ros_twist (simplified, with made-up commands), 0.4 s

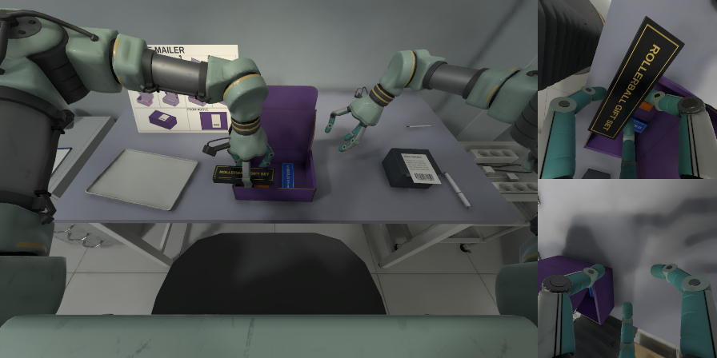R 597 -232 848, 0 42 -91, -50 -79 -37, 74, tips 0 -45 147, 39 23 146, -39 22 147. L 446 49 863, 0 1 -100, 57 82 1, 56, tips 0 35 146, 35 -21 147, -29 -14 145. Base. Head 0 53. Camera 101 -1 1289, 60 0 -80, 0 -100 0

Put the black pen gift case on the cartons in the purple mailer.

right_twist: {linear: {x: 0.000, y: 0.000, z: 0.000}, angular: {x: 0.00, y: 0.00, z: 0.00}}
right_gripper: {position: 0.074}
right_thumb: {thumb_x: 0.000, thumb_y: 0.000, thumb_z: 0.000}
right_index: {index_x: 0.000, index_y: 0.000, index_z: 0.000}
right_middle: {middle_x: 0.000, middle_y: 0.000, middle_z: 0.000}
left_twist: {linear: {x: 0.094, y: -0.135, z: -0.011}, angular: {x: 0.00, y: -0.01, z: 0.06}}
left_gripper: {position: 0.042}
left_thumb: {thumb_x: 0.000, thumb_y: 0.000, thumb_z: 0.000}
left_index: {index_x: 0.000, index_y: 0.000, index_z: 0.000}
left_middle: {middle_x: 0.002, middle_y: -0.004, middle_z: 0.000}
cmd_vel: {linear: {x: 0.000, y: 0.000}, angular: {z: 0.000}}
head: {pan: 0.00, tilt: 0.00}
